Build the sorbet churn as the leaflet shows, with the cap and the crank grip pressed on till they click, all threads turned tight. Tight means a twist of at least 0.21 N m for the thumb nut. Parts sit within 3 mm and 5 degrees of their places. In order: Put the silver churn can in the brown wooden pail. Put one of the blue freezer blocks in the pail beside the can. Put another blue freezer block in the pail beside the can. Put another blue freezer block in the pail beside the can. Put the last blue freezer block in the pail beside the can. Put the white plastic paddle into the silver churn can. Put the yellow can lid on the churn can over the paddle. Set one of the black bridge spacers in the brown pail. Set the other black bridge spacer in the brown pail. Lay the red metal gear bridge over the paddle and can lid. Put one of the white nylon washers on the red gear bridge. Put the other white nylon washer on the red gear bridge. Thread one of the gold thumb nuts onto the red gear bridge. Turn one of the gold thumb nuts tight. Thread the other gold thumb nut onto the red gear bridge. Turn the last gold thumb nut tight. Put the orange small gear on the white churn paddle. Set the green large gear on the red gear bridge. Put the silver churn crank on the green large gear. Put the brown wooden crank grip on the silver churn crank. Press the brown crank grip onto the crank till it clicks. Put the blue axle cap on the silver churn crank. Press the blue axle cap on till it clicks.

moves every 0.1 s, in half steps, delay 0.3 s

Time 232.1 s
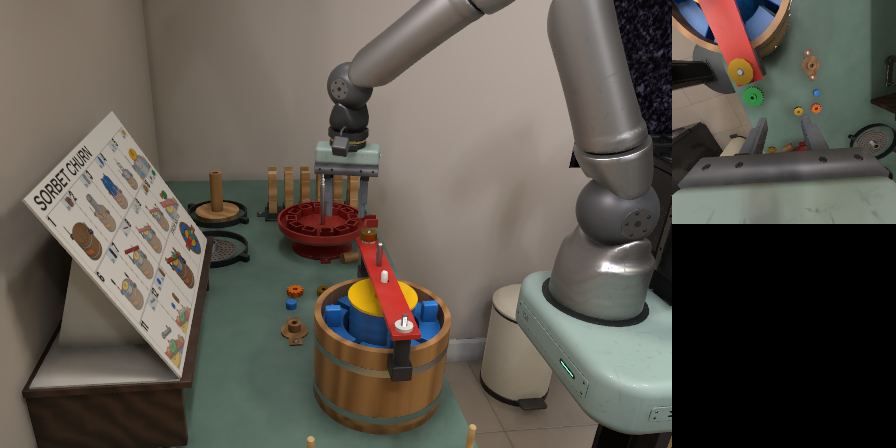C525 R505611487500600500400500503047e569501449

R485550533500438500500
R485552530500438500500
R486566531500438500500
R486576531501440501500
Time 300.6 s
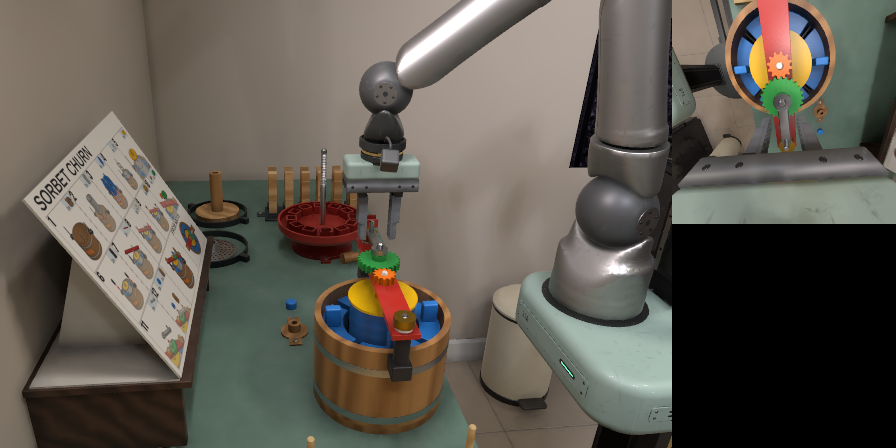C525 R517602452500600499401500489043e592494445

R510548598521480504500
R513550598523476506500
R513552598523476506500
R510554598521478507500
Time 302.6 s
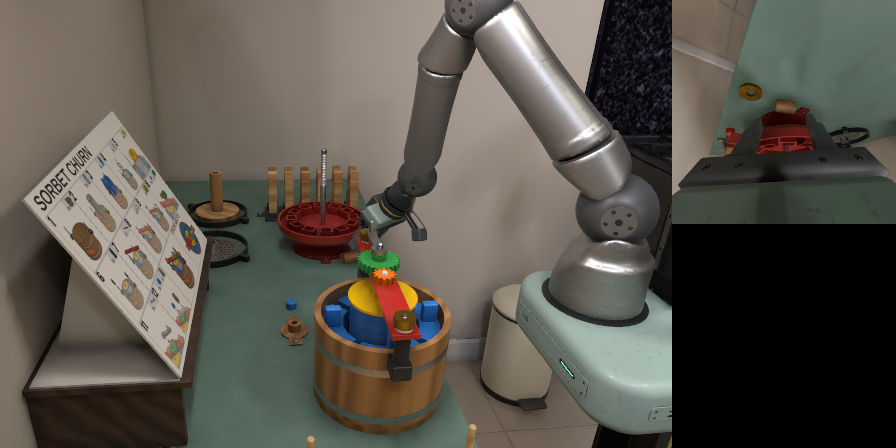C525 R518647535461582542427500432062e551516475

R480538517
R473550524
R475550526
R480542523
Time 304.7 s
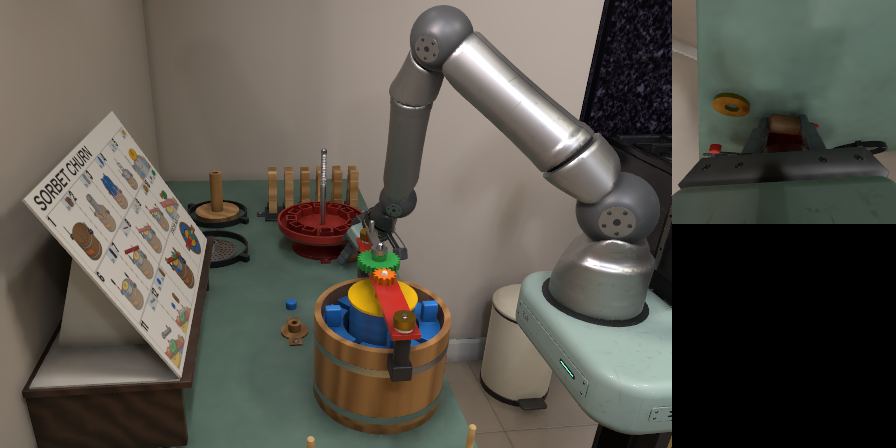C525 R511662542461582542427500432043e541530483

R459494471500536500500
R445498465501544499500
R439500462501546499500
R435500461501546501500
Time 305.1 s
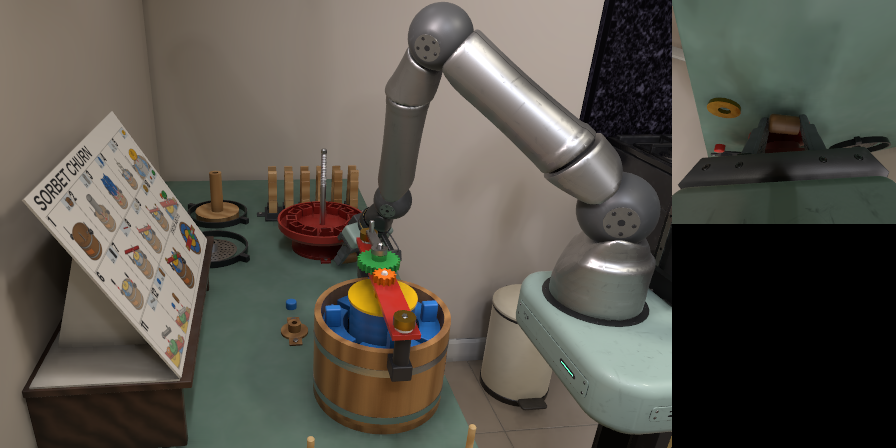C525 R508660537466582546419500441043e539529476

R436500462501546501500
R438498461500546500500
R439498462500544500500
R452502469501538499500
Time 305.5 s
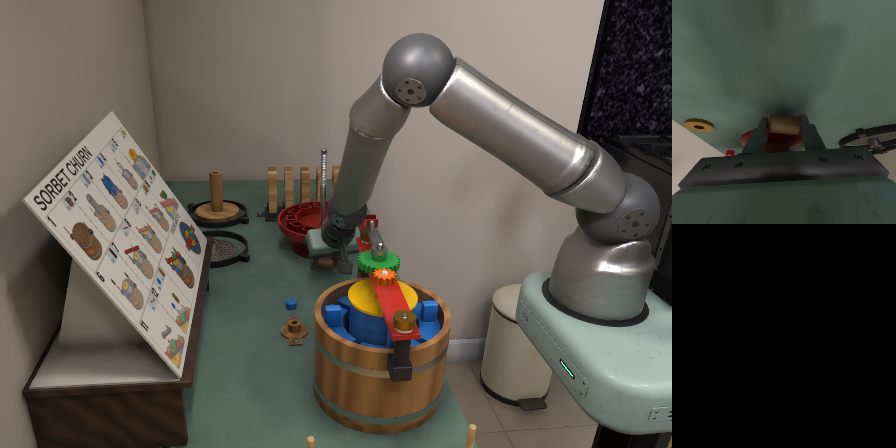C525 R495660529484582555404500473043e527538450

R466506478501528499500
R480512486500516500500
R490514493
R497510500
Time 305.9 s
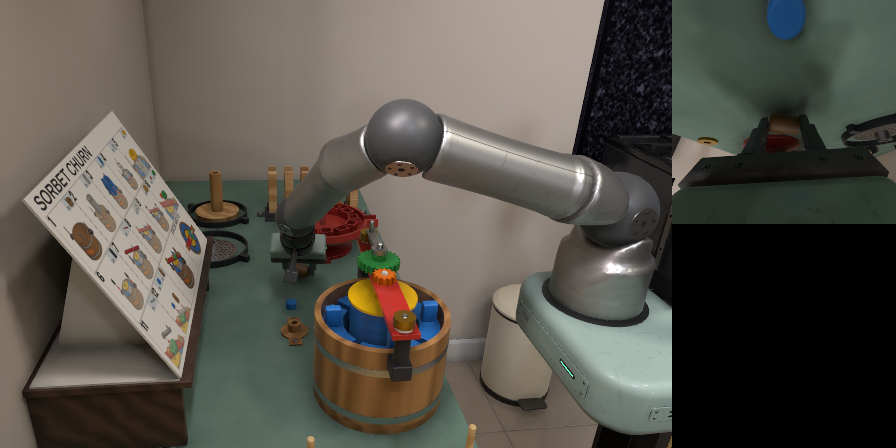C525 R482660521503582557400500504043e521556428

R500504500
hold
hold
R500502500500500500514
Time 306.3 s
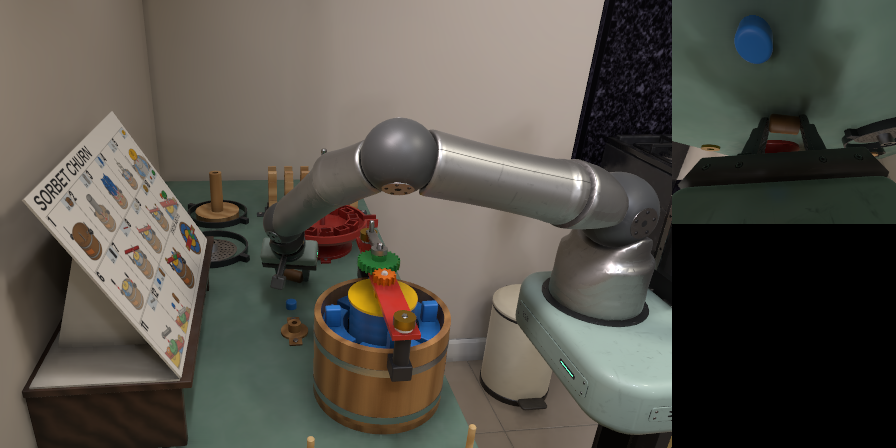C525 R480662520505582557400500509043e520561426

hold
hold
hold
hold
hold
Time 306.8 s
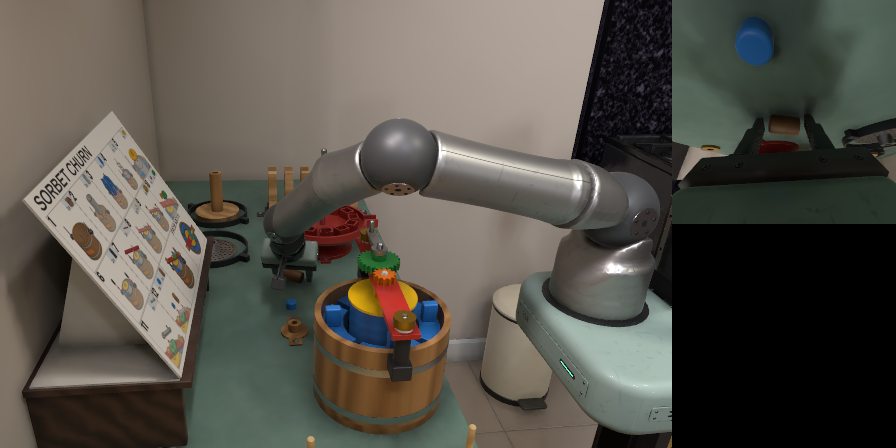C525 R480662520505582557400500509057e520562425

hold
hold
hold
hold
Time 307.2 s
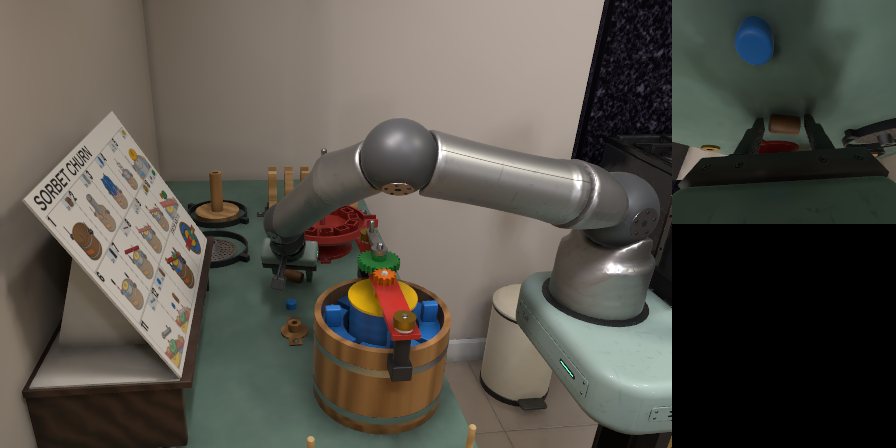C525 R480662520505582557400500509057e520561426

hold
hold
hold
hold
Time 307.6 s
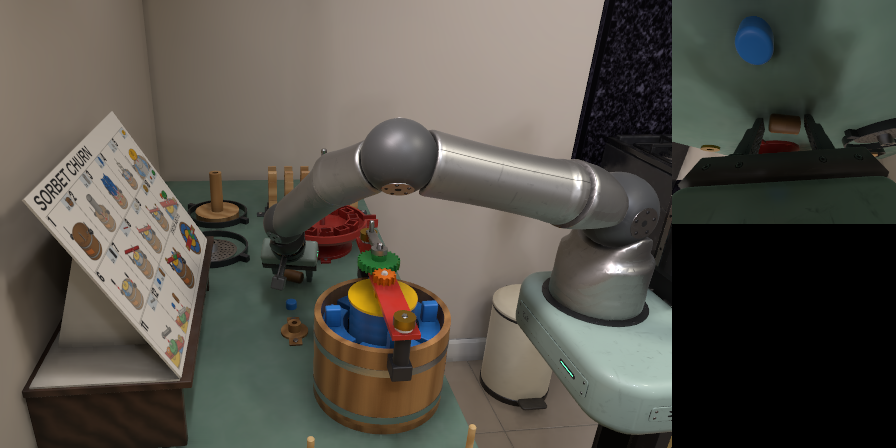C525 R480662520505582557400500509057e520561426

hold
hold
hold
hold
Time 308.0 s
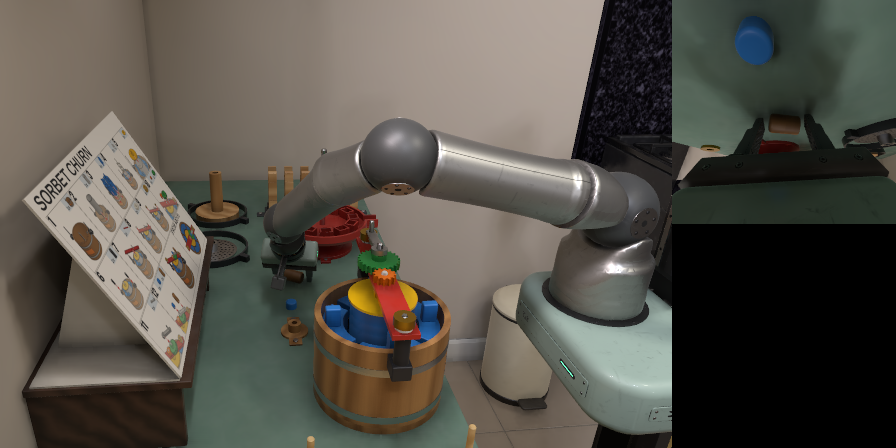C525 R480662520505582557400500509057e520561426

hold
R500496500
R500478500
R500458500500498500500
R500438500500482500500
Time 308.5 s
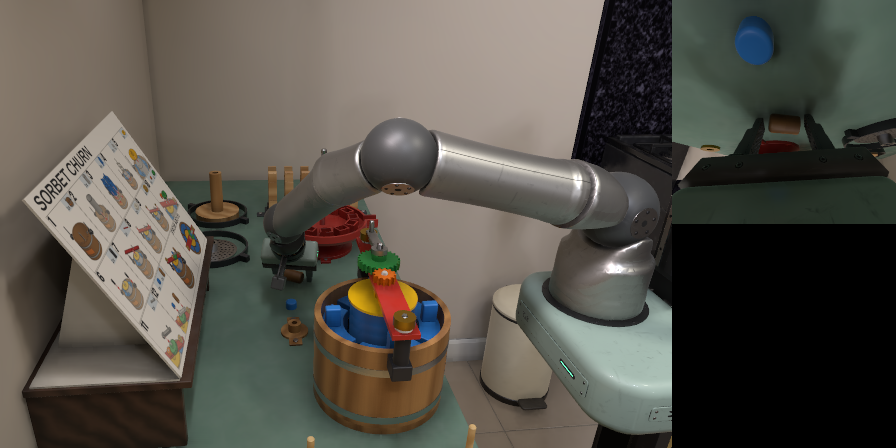C525 R480662520505582557400500509057e520561426

R503426500503464500500
R513426496504452501500
R523434489504444501489
R541446484503442500500
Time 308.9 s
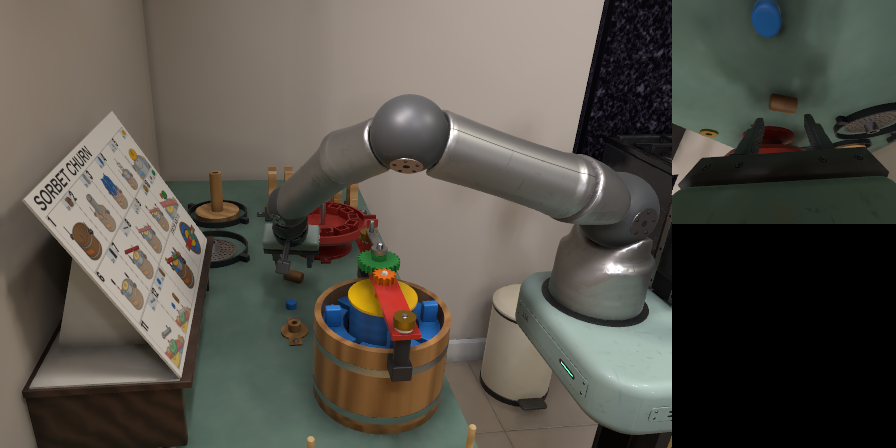C525 R480651520499582558400500499057e522554425

R555462481503442500500
R559482480504440501500
R555498478503440503500
R532514484503442503500e542464603
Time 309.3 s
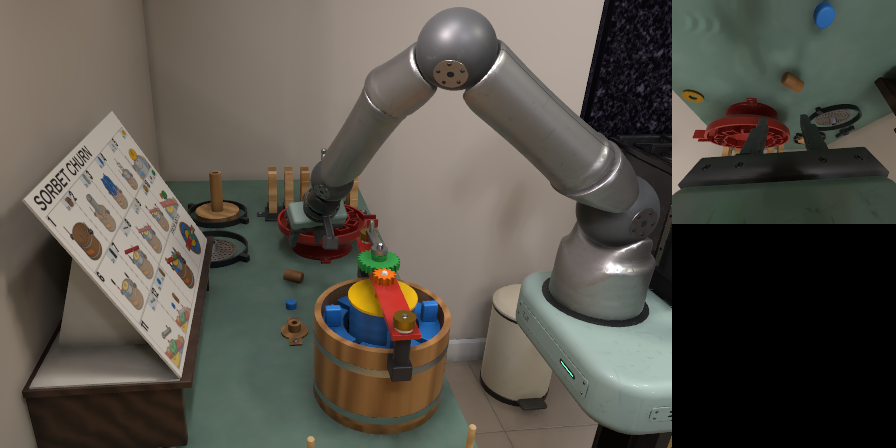C525 R487638517474580554410500457046e536528432

R506528491503442503500e515496596
R482544499500444503500e494520595
R472550506500450503500e479536586
R470544507500470503500
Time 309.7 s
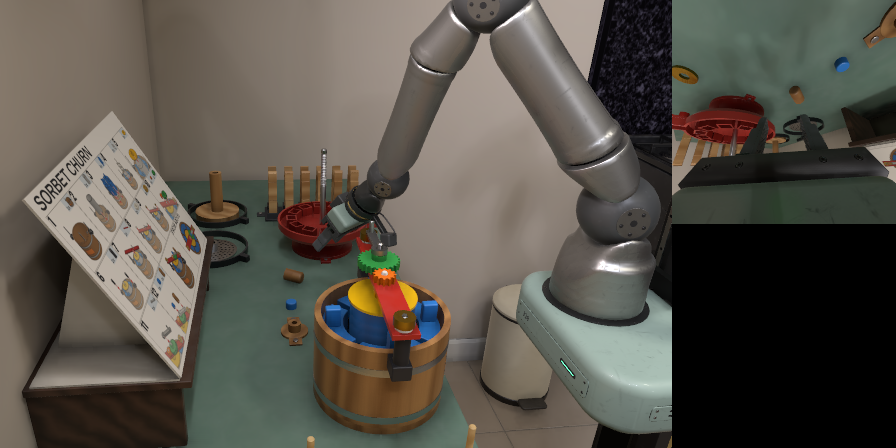C525 R497638513451578539438501422046e550512453

R476532507500490500500
R487516504
hold
hold
